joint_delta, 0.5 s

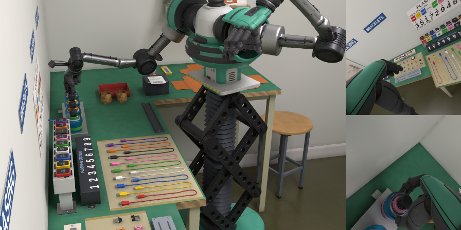R joints 30 24 -7 82 -13 -108 85, 504 -438 900, 0 0 -100, -7 -100 0, 51, tips 8 14 124, 25 79 125, 7 80 125, -10 42 57, -22 42 51. L joints 97 123 -49 119 111 -92 3, 237 476 1279, 0 0 -100, -100 0 0, 96, tips 15 12 123, 21 -106 124, 4 -106 125, -13 -107 122, -28 -104 102. Torso joints 328. Base. Camera 1032 1515 1634, -44 -81 -39, -88 48 0

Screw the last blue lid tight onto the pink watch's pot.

R504501499495500497498503t500498500i500501500m500501500r500500500l500500500 B500500500
